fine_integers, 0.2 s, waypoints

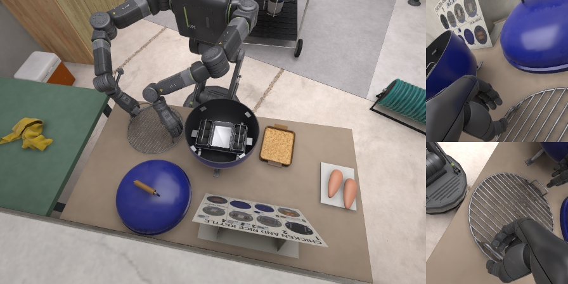R 540 -225 76, -4 -39 -92, -7 92 -38, 24, tips 15 28 124, 21 66 125, 4 66 125, -12 67 121, -28 70 110. L 593 50 79, 0 0 -100, -49 -87 0, 24, tips 15 -27 124, 21 -66 125, 4 -66 125, -12 -67 121, -27 -69 109. Base. Camera 978 461 973, -41 -20 -89, -38 92 -3
54029,-22495,7583,943,-30275,6069,2363,1509,2764,12425,2105,6647,12531,425,6607,12514,-1243,6734,12121,-2793,6951,10961,59333,4973,7917,-30351,7993,17,2388,1504,-2732,12414,2057,-6641,12513,411,-6598,12516,-1243,-6705,12143,-2725,-6893,10928,0,0,0

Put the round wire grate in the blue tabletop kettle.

54033,-22465,7595,944,-30273,6075,2405,1506,2733,12431,2103,6668,12535,414,6651,12514,-1245,6803,12119,-2783,6950,10960,59356,4918,7526,-30336,8011,-2,2368,1521,-2815,12413,2054,-6646,12511,413,-6604,12513,-1241,-6711,12140,-2728,-6909,10930,4,25,1
